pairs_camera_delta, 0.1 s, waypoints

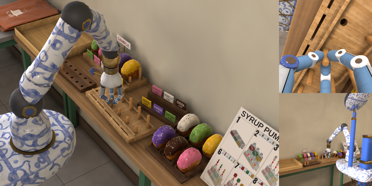R -117 30 1779, -3 79 61, 84 -32 45, 8, tips 0 -12 146, 10 6 146, -10 6 146. Base. Camera 1170, 3 -79 -61

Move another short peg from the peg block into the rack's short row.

position x=+0 y=+4 z=+3 rotation rx=+0.4 ry=-0.3 rz=+0.2 grip=-8 thumb thumb_x=+0 thumb_y=+5 thumb_z=-2 index index_x=-6 index_y=-3 index_z=-3 middle middle_x=+7 middle_y=-3 middle_z=-4 | base forward=+1 left=+0 turn_left=+0.0
